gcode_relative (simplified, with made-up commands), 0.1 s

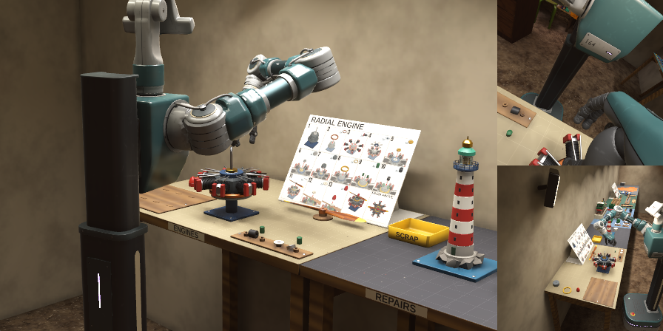R 418 -52 1043, -5 -9 -99, -96 29 2, 48, tips 15 15 125, 24 78 126, 6 79 125, -10 41 65, -22 39 59. Base. Camera -1358 -1100 1433, 84 49 -22, 50 -86 0

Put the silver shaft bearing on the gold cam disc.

G91 G1 X-15.3 Y-21.2 Z-2.0 A-1.3 B0.3 C-0.4 S48.5
